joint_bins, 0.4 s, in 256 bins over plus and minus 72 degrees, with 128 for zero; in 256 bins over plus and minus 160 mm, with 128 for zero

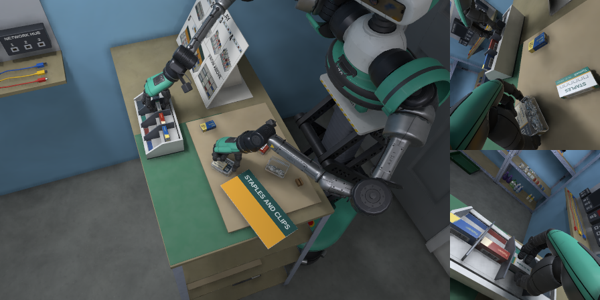R joints 107 34 -123 76 70 -44 60, 662 -207 947, 2 -6 -100, 100 -5 3, 21, tips 15 29 124, 24 65 125, 6 65 126, -10 41 63, -22 40 58. L joints 59 41 -70 107 46 -58 6, 508 56 893, 20 15 -97, -58 81 0, 42, tips 15 -8 124, 15 -86 125, 7 -44 70, -10 -40 62, -21 -39 56. Torso joints 292. Base. Camera 756 674 1926, -21 -53 -82, -94 34 3

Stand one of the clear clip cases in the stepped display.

133 128 126 130 132 127 127 91 128 123 128 128 133 128 128 134 127 128 127 129 128 128 128 130 129 129 130 130 125 128 72 128 128 128 128 128 128 128 128 126 128 127 126 127 128 126 127 128 128 128
